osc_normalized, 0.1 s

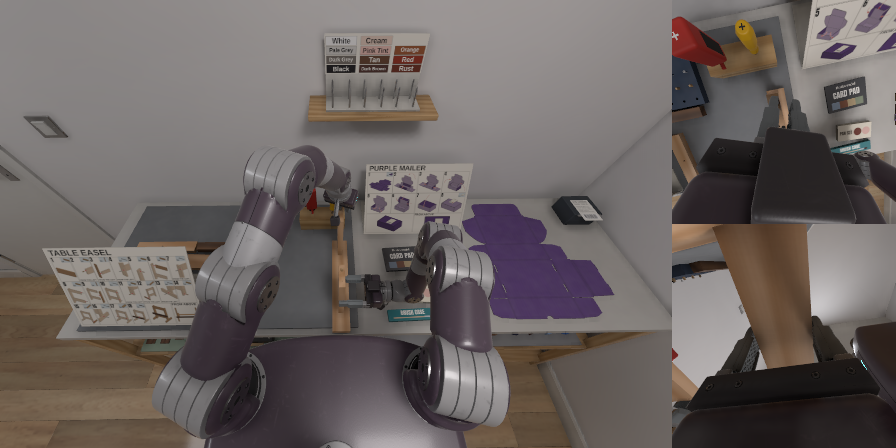R 338 -30 138, 2 100 -1, -100 2 0, 70. L 579 -43 273, 37 -14 -92, -37 -93 -1, 17. Base. Head -1 53. Camera 12 -3 926, 60 -1 -80, -2 -100 0

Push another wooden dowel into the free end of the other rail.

[0.000, 0.002, -0.003, 0.000, 0.000, 0.000, -0.26, 0.001, -0.003, 0.040, 0.000, 0.000, 0.000, 0.63, 0.000, 0.000, 0.000, 0.000, 0.000]
